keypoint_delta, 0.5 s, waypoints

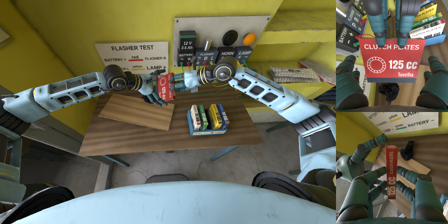R 26 364 386, -74 61 30, 67 62 41, 15, tips 18 -16 129, 19 15 130, -19 15 130, -19 -16 130. L -26 388 395, 68 61 40, 6 50 -86, 112, tips 19 79 123, 19 -79 123, -19 -80 123, -19 79 122. Base. Head -4 56. Camera 618, 0 83 55, 100 0 0

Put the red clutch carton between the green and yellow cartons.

R540466482538544501523523486t500523488i500464477m500466478r500537476 L410475478501500501501499501t500500500i500501500m500501501r500499500 B500500500 E500499
